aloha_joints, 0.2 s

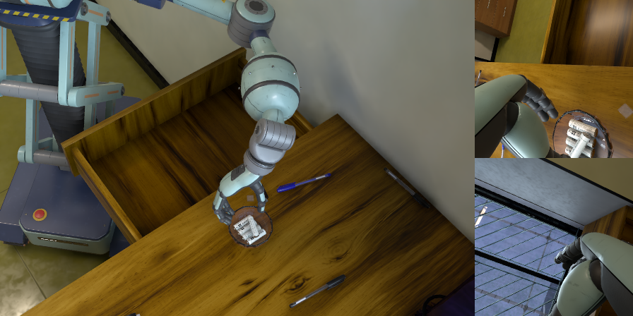R joints 16 35 -8 143 -126 45 -73, 441 -83 1128, 10 98 17, 99 -8 -14, 96, tips 15 -12 123, 21 106 124, 4 106 125, -13 107 122. L joints 25 80 -20 77 101 -75 -101, 482 611 883, 31 33 -89, -18 94 28, 54, tips 15 -13 125, 21 -80 126, 4 -85 125, -13 -85 121. Torso joints 348. Camera 1054 609 1986, -54 -2 -84, -13 99 5
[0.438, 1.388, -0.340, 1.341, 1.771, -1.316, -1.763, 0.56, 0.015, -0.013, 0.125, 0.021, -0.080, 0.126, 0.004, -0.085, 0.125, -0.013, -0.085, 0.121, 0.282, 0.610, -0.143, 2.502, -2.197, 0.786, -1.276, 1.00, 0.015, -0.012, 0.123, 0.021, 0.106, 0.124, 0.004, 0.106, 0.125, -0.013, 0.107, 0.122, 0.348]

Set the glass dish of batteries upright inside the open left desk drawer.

[0.577, 1.318, -0.406, 1.324, 1.637, -1.455, -1.732, 0.38, 0.015, -0.022, 0.125, 0.021, -0.069, 0.126, 0.004, -0.074, 0.125, -0.013, -0.074, 0.121, 0.282, 0.610, -0.144, 2.501, -2.197, 0.786, -1.276, 1.00, 0.015, -0.012, 0.123, 0.021, 0.106, 0.124, 0.004, 0.106, 0.125, -0.013, 0.107, 0.122, 0.348]
